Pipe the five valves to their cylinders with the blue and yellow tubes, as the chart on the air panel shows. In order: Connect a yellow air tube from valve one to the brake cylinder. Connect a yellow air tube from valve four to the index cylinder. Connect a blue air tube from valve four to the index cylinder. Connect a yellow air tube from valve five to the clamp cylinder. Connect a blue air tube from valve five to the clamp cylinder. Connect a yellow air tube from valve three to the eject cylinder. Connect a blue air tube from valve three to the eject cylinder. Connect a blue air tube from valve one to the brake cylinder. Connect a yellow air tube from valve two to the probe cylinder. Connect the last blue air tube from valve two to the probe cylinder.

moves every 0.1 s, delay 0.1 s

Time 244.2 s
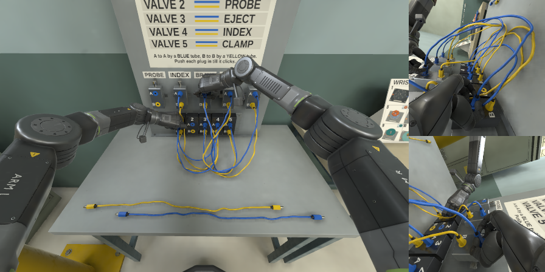C542 R501577399480579558402480495002t518535605i519559608m506545563r490543556l478542551e572553309 L470618398526577559404520517002t520465606i518442608m506455562r490457556l478458550e418557307 E500538

Rt501521488i504479486
hold
hold
Ri504479485
Rt501511495i502488494 Lt500480488i504520487m500500501r500500501l500500501
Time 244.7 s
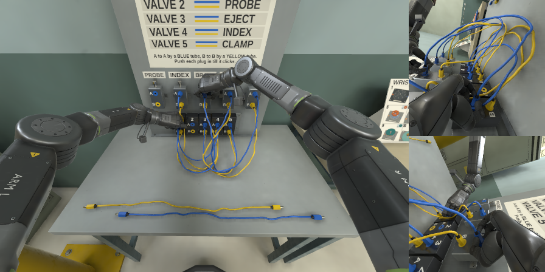C542 R501577399480579558402480495002t519535606i519559608m506545563r490543556l478542551e572553309 L470618398526576559404520517002t520465606i518442608m506455562r490457556l478458550e417557307 E500538

R501498501t500499500i500499500 L499498502t499489494i502511493m500501505r500502503l501502503
R501497500i500501500 L500498501t498500499i500500498m500501508r500501505l501503505
Rt499499500i499502500 L500498500t498504501i499496500m500499507r500501505l500502508
R501498497t499498501i499502500 L500498498t498504501i499496500m500500503r500501505l499501507
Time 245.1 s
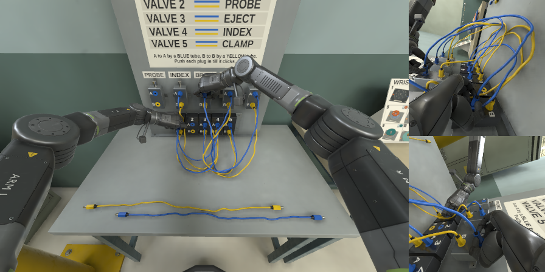C542 R501576398481579558402480495005t519534606i519561608m506545563r490543556l478542551e572553309 L470618397526576559403520517004t518466606i518439608m506456570r490459561l479461555e416556306 E500538

R501498492 L501498494t499504501i500497500m500500502l499499506
R501498488t500499500 L502498491i500499500m500500502r500500504l499499505
R501499487 L502498488m500500502r500500505
R501499489t500501499i500501500m500500501r500500501l500499501 L501498489499501500500i500501500m500500502r500500505l500500503
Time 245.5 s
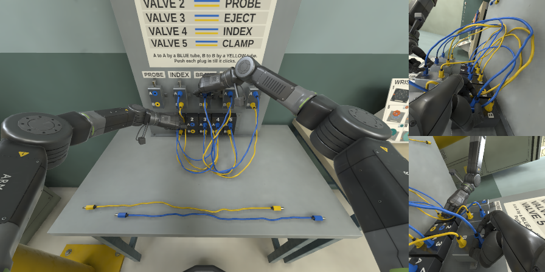C542 R501576394481579558402480495007t519532606i518562608m506545563r490543556l477542551e576553307 L470618393526577558403520516009t517470606i518436608m506456572r490460567l478461561e413554304 E500538

Rm500499504r500499502 L501498493l500500501
Rt499500500m500499506r500497504l501498504 Lm500501501
Rm500500506r500498505l501499503 Lm500501501r500500501
Rm500500506l501499505
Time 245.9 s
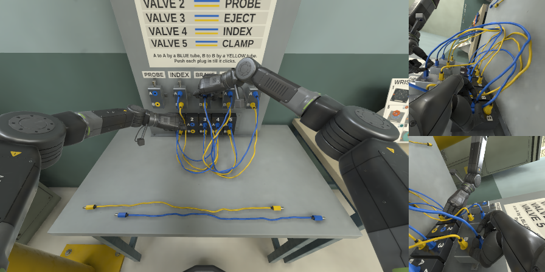C542 R501576394481579558402480495007t518532606i518563608m506545569r490540561l478540555e578553307 L470618392527577558404520517008t517470606i518437608m506457574r490460570l478461562e412554304 E500538

Rt500499500m500499505r500500502l501499504 Lt501500501r500501500l501500499
Rm500499504r500500502l501499504
Rt500502500i500496499r500500504 Lt500498500i500503500r500500497l500500498
R500498498t500505500i501494499 L501499499t500495500i500505500
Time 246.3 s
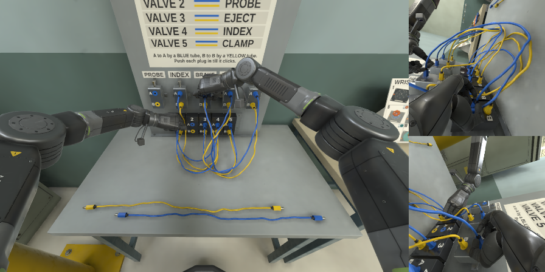C542 R501576394481579558402480495005t518533606i518561608m506543574r490540565l479539559e578553307 L470618392527577558404520517006t517469607i518439608m506457574r490460568l479461560e412553304 E500538

R499498498l500500501 L501500499i501505500
Ri501495500 Lt500500499i501505500
R500499500t500500501i500496500 L502500499t500503499i501505500r500500499
R501499502t500496500i500495500 L501499502t501493496i501508496m500500499r500500498l500500499
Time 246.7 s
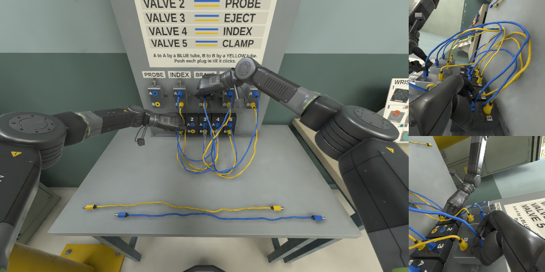C542 R500576394481579558402480495000t518536607i519556608m506543574r490540566l479539560e577553307 L470618393527577558404521517003t517468606i519444608m506457574r490460567l479461559e412554304 E500538

R502499505t500503498i501496498l500500499 L500498505t502483491i503514490m500500497r500500497l501500497
R503500509t501513493i503489493m500500497r500500498l500500498 L500497508t503476486i505519485r500500497
R504501511t501521488i504483487r500500497l501500497 L500497511i505520485m500500497r500500497l501499497
R505503514t502523485i505480485m500500497r500500497 L499499514t502476485m500500497r500500497
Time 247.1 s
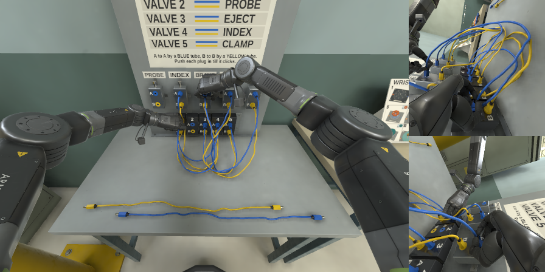C542 R500576397480579558402479494000t520535606i519554607m507544571r490540563l479539557e575553309 L470617395527577557404521518001t521467607i519445606m507457570r490460562l479460556e415555307 E500538

R506504516m500500497r500500497l501501497 L498500516i504519487m500500497r500500497l500500498
R507504517m500500497r500500497 L497500517t500476484m500500497r500500497l500500498
R506504516m500500497r500500497l500500498 L497500518
R507504516m500500497r500500497l500500498 Li503518491m500500497r500499497l500499498
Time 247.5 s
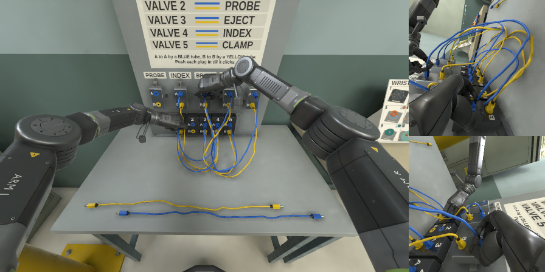C542 R500576399480579558402480493000t521536606i519554607m507544568r490540560l479540555e571554312 L471617398528577557404521518000t523466607i520446603m507456567r490461559l479460553e418558310 E500538

hold
Rt500521487i504480487m500500497r500501497l500501498 Li503517492m500500497
R508504515500502500500 L496502513
Li503517492m500499498r500499499l500499499
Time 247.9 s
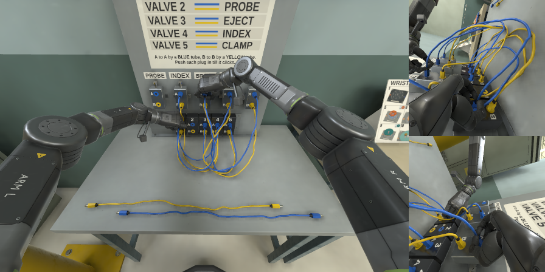C542 R500576400479579557402479493000t521537605i519554606m507544564r490541557l478541552e570554312 L471617399527577557404521518000t524466608i520446603m507456564r490460557l479460552e420558310 E500538

Rm500501498r500501499l500501499
hold
Lt497477483r499498499
Rr499501499
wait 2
Le499508499
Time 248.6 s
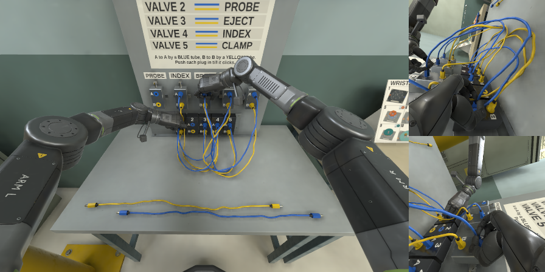C542 R500576400479579557402479493000t521537605i519554606m507545563r490542556l478542551e570554312 L471617399527577558404521518000t524466608i520446603m507455563r490458556l479459551e420559311 E500538

Le497513498
Le496515498
Le498514498
Le499514498
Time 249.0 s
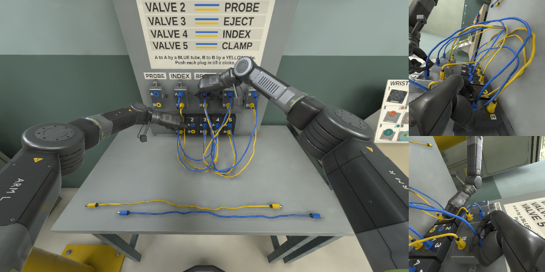C541 R500576400479579557402479493000t521537605i519554606m507545563r490542556l478542551e570554312 L471617399527577558404521518000t524465608i520446603m507455563r490457556l479459551e417563310 E500538

Le500514498
Le500515498
Le501515499
Le503515499
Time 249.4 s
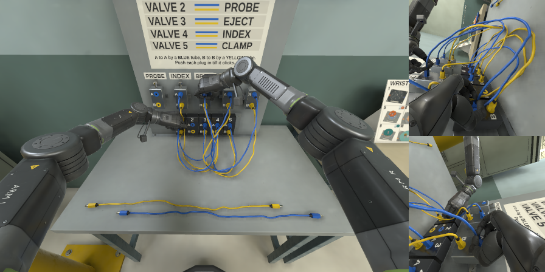C542 R500576400479579557402479493000t521537605i519554606m507545563r490542556l478542551e569554312 L471617399527577558404521518000t524465608i520446603m507455563r490457556l479459551e416569308 E500538

Le504514499
Le505514499
Le506514499
Le508514499
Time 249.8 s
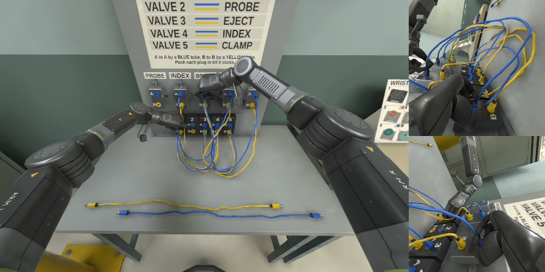C542 R500576400479579557402479493000t521537605i520554606m507545563r490542556l478542551e569554312 L471617399527577558404521518000t524465608i520446603m507455563r490457556l479459551e416575307 E500538

Le509513499
Le510512500
Le511512500
Le512511500
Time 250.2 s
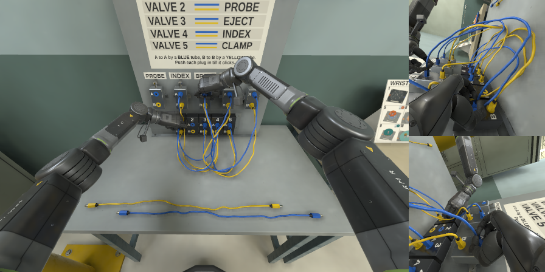C541 R500576400479579557402479493000t521537605i519554606m507545563r490542556l478542551e569554312 L471617399527577558404521518000t524465608i520446603m507455563r490457556l479459551e419581306 E500538

Le513510501
Le514509501
Le515508501
Le516507502
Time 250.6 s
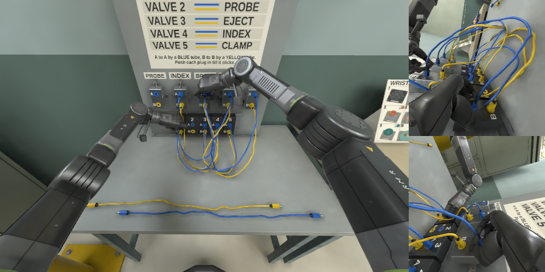C541 R500576400479579557402479493000t521537605i520554606m507545563r490542556l478542551e569554313 L471617399527577558404521518000t524465608i520446603m507455563r490457556l479459551e423587306 E500538

Le517505502
Le518504502
Rr500501500 Lt497477483l500499500e517502503
R508504513t499517490i503484490m500500501r500500501l500500501 L496503511t497480487i502514495m500500501r500500501l500500501
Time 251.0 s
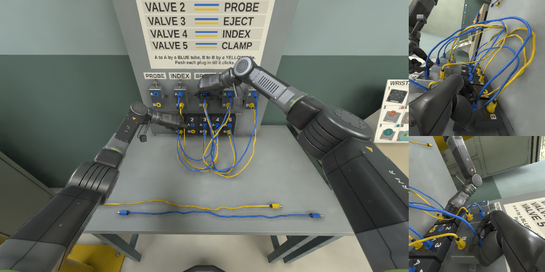C541 R500576400479579557402479493000t521537605i520555606m507545563r490543556l478542551e569554313 L471617399527577558404521518000t524465608i520446603m507455563r490457556l478458551e429591306 E500538

R507504509t497506497i500496497m500499506r500500503l500500503 L496503508t496491494i500502501m500501506r500500503l501501505
R507504505t496494502i498509501m500501508r500498508l500499505e515497496 L496503504t495504498i498490504r500502508l501503506
R507503501t496491503i498512502m500499509r500499505l501498506e516495497 L496502501t494509500i497487504m500501508r500501505l500502505
R506499497t496489504i498512503 L496497497t494511501i497487505m500500503r500501504l500501503
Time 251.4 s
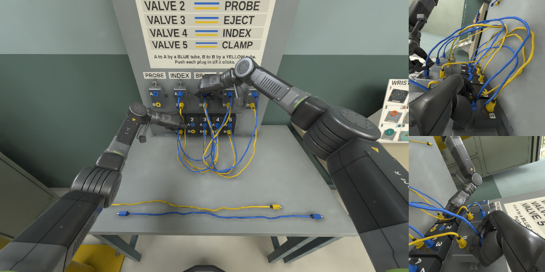C542 R501577398480579558402480494004t519533606i519560605m507544571r490541562l478540556e574554310 L470617397527577558404520517004t521468606i519440604m507457570r490459562l479461556e428594302 E500538

R505493493t498493501i498511503r500500502l501499503 L496490492t494508501i497489505m500500502r500500504l500500503
R504486488t500498499i498508503 L496482484t497503500i498492504m500500503r500500504l500500504
R504481480i500501501r500500502 L495477475t500499499i500500501r500500504l500500504
R504483470i500497500 L496475462i500503499r500501501l500500503
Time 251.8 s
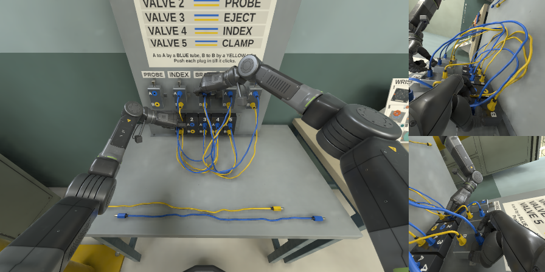C542 R503573392480579558402479495015t517527607i517570608m507543574r490541564l479539559e580550305 L468612390526577558404520517016t516475607i517429609m507457574r490459567l479461560e423598296 E500538

R505490463r500499501 L497477454t501498500i501504499l500500501
R504497459500504499500i500498499 L499480449r500500499l500500499
R504500458500510498500r500499501e531476482 L499480447r500500499l500500498e480521473
R504503458499514498500i500499500e527467480 L498482447499498500500e482519473
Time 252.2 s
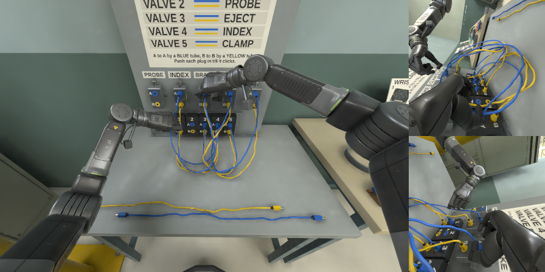C542 R504571376487579560402481503013t517527606i517567608m507543574r490540566l479539559e592545300 L467603370526577558403520517013t517473607i518433608m507457574r490460566l479461560e413606286 E500538

R506505458499515498500 L497484450499494500500
R509509459499516497500 L494488455499489501500
R513511461499517497500 L490492461499484502500
R517514465499517497500 L484496467499481503500
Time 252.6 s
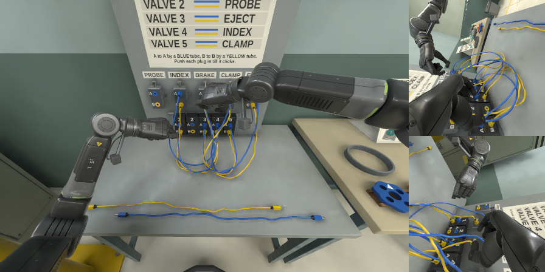C542 R508574363501580560403485521013t517527606i517567608m507543574r490540566l479539559e600534293 L464599355517578561402518503013t517473607i518433608m507457574r490460566l479461560e406612276 E500538

R521516469499517497500 L480500471499481503500
R523518472500517497500 L477504475499481503500
R525519474500517497500 L474507477499480503500
R525520476500517497500 L473508480500480503500e497513473
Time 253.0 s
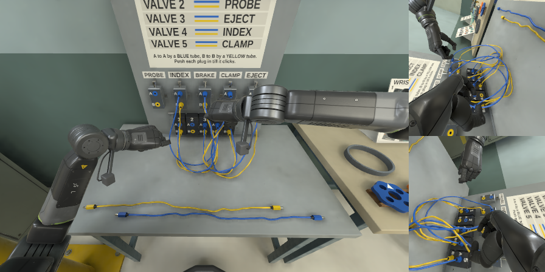C542 R517581352517579558410488542013t517527606i517567608m507543574r490540566l479539559e605536290 L454601345498579562404515477013t517473607i518433608m507457574r490460566l479461560e399616265 E500538

R527521476499517497500 L471509481500480504500e500514474
R526521476499517497500 L471510481499480504500
R527522476500517497500 L470510481499480504500
R526521476500517496500 L471510482499480503500
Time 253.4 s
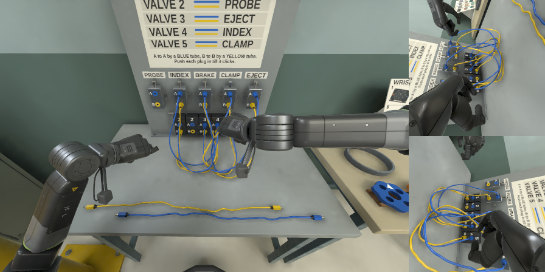C542 R528590343532579552422491562013t517527606i517567608m507543574r490540566l479539559e608540289 L442605338478578558413510452013t517473607i518433608m507457574r490460566l479461560e398620255 E500538

R526521476500517496500e500505502 L471510482499480503500
R526522476499517496500e500505502 L471510482499480504500
R526522476499517497500e498507503 L471510482500480504500
R526521476499517497500 L471510482500480504500
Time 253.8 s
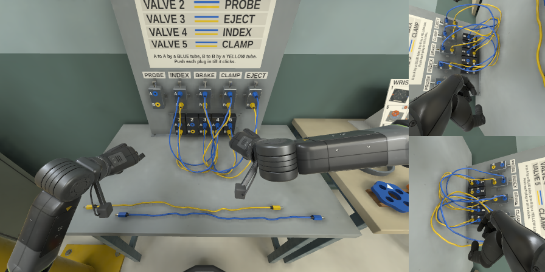C542 R540599332548577542439495579013t517527606i517567608m507543574r490540566l479539559e609542289 L428609330458577548430507428013t517473607i518433608m507457574r490460566l479461560e398623245 E500538

R526521477500516496500 L472510482499480503500
R525520478500515496500 L473509483499481503500e493498481
R522519480499514496500 L475508485499483503500e465474482
R519515483499513497500 L478506488499486503500e450459486
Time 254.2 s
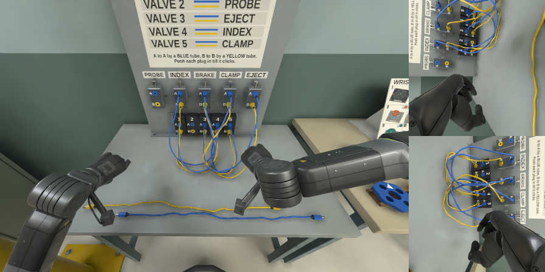C542 R549606324557575532454497589013t517527606i517567608m507543574r490540566l479539559e608547291 L419613324447576537448504415013t517473607i518433608m507457574r490460566l479461560e393621237 E500538

R511509489 L485503492e464467492
L494501497499497500500e486487497
Le498498500
R501500500 L501499500
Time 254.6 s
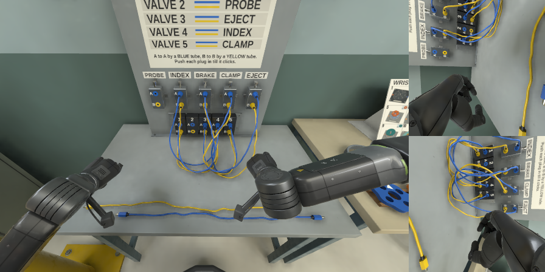C542 R552608321560575528460498592013t517527606i517567608m507543574r490540566l479539559e608549291 L415614322443576532454502411013t517473607i518433608m507457574r490460566l479461560e384613236 E500538

R501500500500501500500
R507505495500504499500
R516513486500510498500
R518514484500511498500
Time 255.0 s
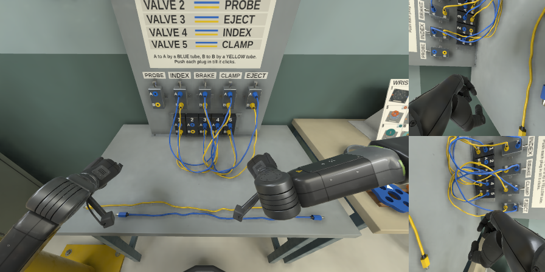C542 R556612318564574523468499595013t517527606i517567608m507543574r490540566l479539559e608551292 L415614322443576532454502411013t517473607i518433608m507457574r490460566l479461560e385613236 E500538

R511508491
R503501498
hold
hold
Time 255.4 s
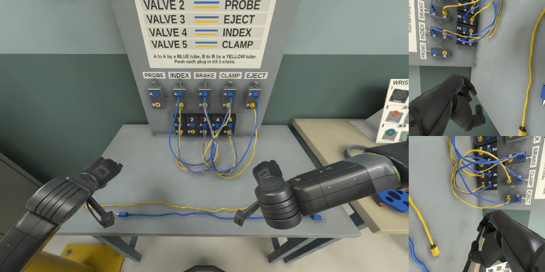C542 R557613317565573521471499596013t517527606i517567608m507543574r490540566l479539559e608553292 L415614322443576532454502411013t517473607i518433608m507457574r490460566l479461560e384613236 E500538

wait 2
R501500500
R500501501
hold
R500500500
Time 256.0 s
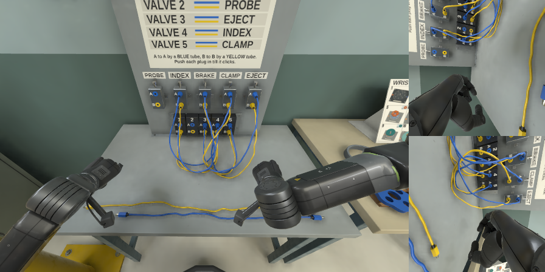C542 R557613317565573521471499596013t517527606i517567608m507543574r490540566l479539559e608553292 L415614322443576532454502411013t517473607i518433608m507457574r490460566l479461560e384613236 E500538

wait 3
L502499500500501500500
L504500501500503500500
L508501503499506501500
L512502504497509501500e496496507
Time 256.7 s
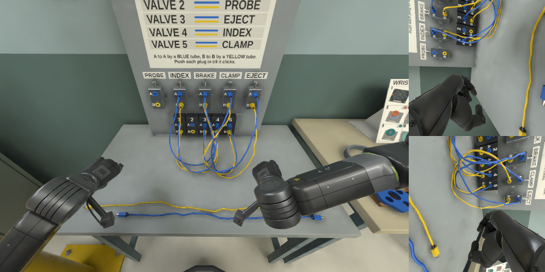C542 R557613317565573521471499596013t517527606i517567608m507543574r490540566l479539559e608553292 L416614322444576533452502412013t517473607i518433608m507457574r490460566l479461560e384613236 E500538

L516503505497511501500e496493510
L520504505496514501500e494492510
L524504506496517501500e494491510
L527505505495520501500e493490511
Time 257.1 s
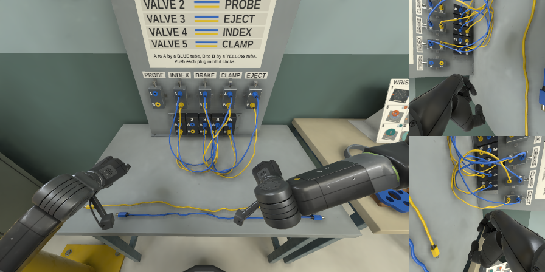C542 R557613317565573521471499596013t517527606i517567608m507543574r490540566l479539559e608553292 L424616325449577539436496423013t517473607i518433608m507457574r490460566l479461560e382610240 E500538

L529505504495523501500e493488512
L531506501495524501500e492487512
L532506500494526500500e491485513
L533507497494527499500e490482513
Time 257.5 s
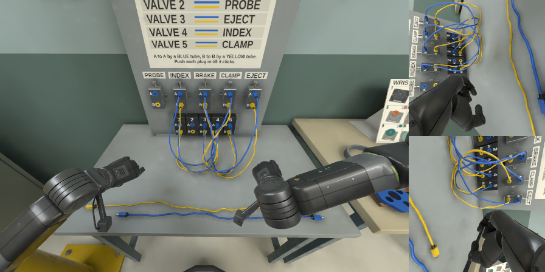C542 R557613317565573521471499596013t517527606i517567608m507543574r490540566l479539559e608553292 L434618326459579547418491444013t517473607i518433608m507457574r490460566l479461560e380605245 E500538

L532506495494527498500e489480513
L531505493495527497500e489479512
L529504491495526496500e489477512
L526502490495525494500e489475510
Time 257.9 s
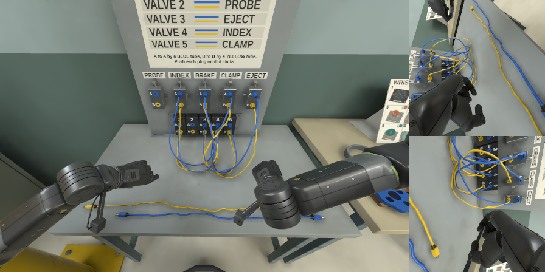C542 R557613317565573521471499596013t517527606i517567608m507543574r490540566l479539559e608553292 L447621324479583552403490477013t517473607i518433608m507457574r490460566l479461560e376597250 E500538

L523500489494523492500e488473509
L518497491495521490500e488472507
L514495493496517488500e489471505
L509491496497513487500e489471502
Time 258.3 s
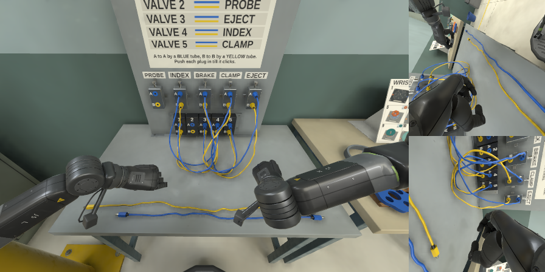C542 R557613317565573521471499596013t517527606i517567608m507543574r490540566l479539559e608553292 L456621320503587549400499507013t517473607i518433608m507457574r490460566l479461560e371587253 E500538

L505487501498508486500e490471500
L500484507500504484500e490470497
L497480513502498482500e491472494
L496476520503491480500e492475493
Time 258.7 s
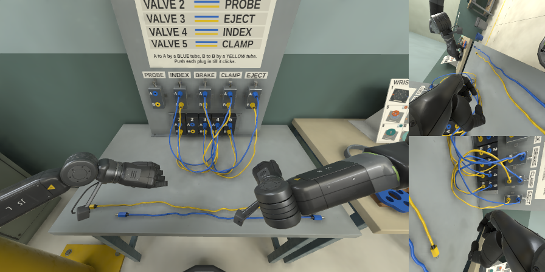C542 R557613317565573521471499596013t517527606i517567608m507543574r490540566l479539559e608553292 L459615322527584547404522516013t517473607i518433608m507457574r490460566l479461560e368575252 E500538

L499470525504485477500e494480494
L502467529505480476500e496486496
L503469529505477476500e498492498
L500472528504475478500e499494500
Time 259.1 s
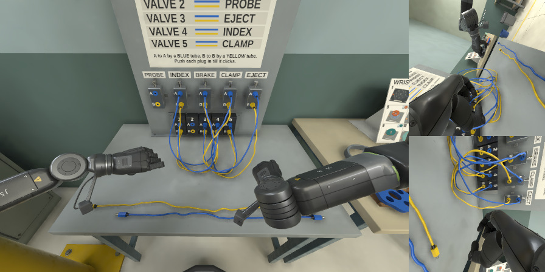C542 R557613317565573521471499596013t517527606i517567608m507543574r490540566l479539559e608553292 L459603333538571559414550496013t517473607i518433608m507457574r490460566l479461560e366569251 E500538

L493477528502472481500e500497501
L485482527501471485500e500497502
L479487526500470488500
L473493522499471492500
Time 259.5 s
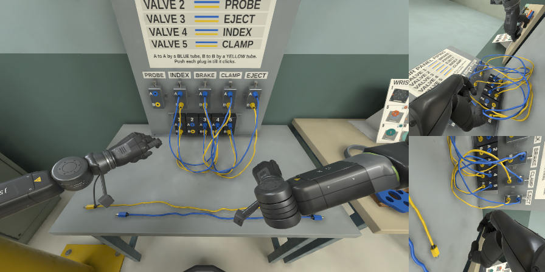C542 R557613317565573521471499596013t517527606i517567608m507543574r490540566l479539559e608553292 L455596343530563572431566471013t517473607i518433608m507457574r490460566l479461560e366567252 E500538

L468501518497470496500
L465507513494470500500e501494506
L462512508492471502500e501493506
L461515501490472504500e501494505
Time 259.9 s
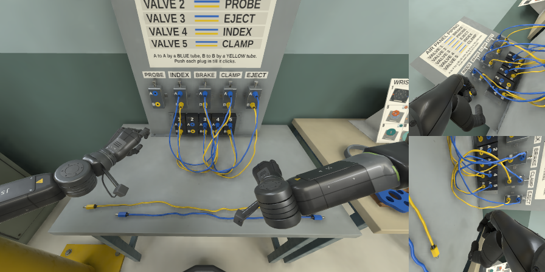C542 R557613317565573521471499596013t517527606i517567608m507543574r490540566l479539559e608553292 L441597350503566575452567443013t517473607i518433608m507457574r490460566l479461560e366565253 E500538

L460519494489473506500e501495504
L461521488487475508500e502495505
L463521483486477510500e501493505
L464520478485478511500e501494505
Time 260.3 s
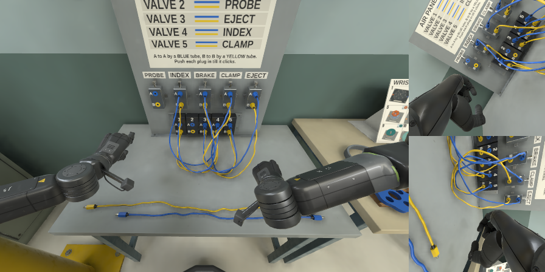C542 R557613317565573521471499596013t517527606i517567608m507543574r490540566l479539559e608553292 L424606347473576560471553420013t517473607i518433608m507457574r490460566l479461560e366563254 E500538

L467517475485480511500e501493505
L470516472484481511500e501496505
L473513471485484511500e501495504
L475510471485486511500e501497503
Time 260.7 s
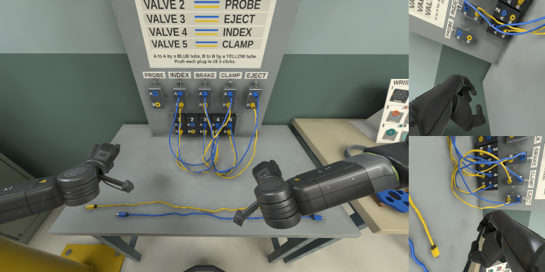C542 R557613317565573521471499596013t517527606i517567608m507543574r490540566l479539559e608553292 L408614335447579530489529405013t517473607i518433608m507457574r490460566l479461560e366561255 E500538

L478507471486487510500e500494503
L481505472487488509500
L484503475488490509500
L487502479489492508500
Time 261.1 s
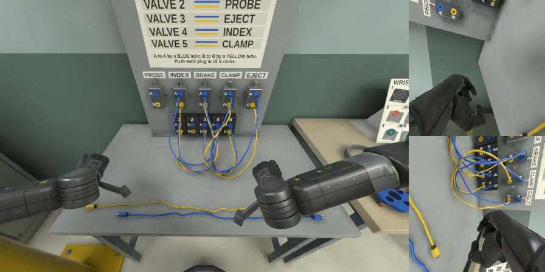C542 R557613317565573521471499596013t517527606i517567608m507543574r490540566l479539559e608553292 L400616324436576510501513401013t517473607i518433608m507457574r490460566l479461560e367560256 E500538

L490500482491494506500
L492499485493495505500e500495502
L494499488495496504500
L497499492497497503500
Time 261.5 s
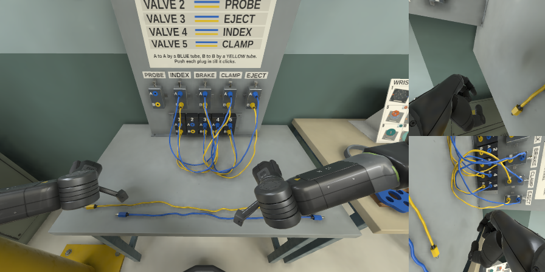C542 R557613317565573521471499596013t517527606i517567608m507543574r490540566l479539559e608553292 L396616317429571496508502400013t517473607i518433608m507457574r490460566l479461560e367558256 E500538

L499499496498499501500
hold
hold
hold
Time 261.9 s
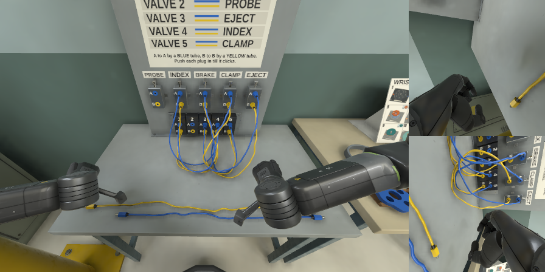C542 R557613317565573521471499596013t517527606i517567608m507543574r490540566l479539559e608553292 L395616316429570493510500400013t517473607i518433608m507457574r490460566l479461560e367558256 E500538

R505507496500504499500 L501505497
R509515492500509499500e494510505 L500512494
R514524488500513498500e491516507 L500519490
R516527486500515497500e489514509 L500521489
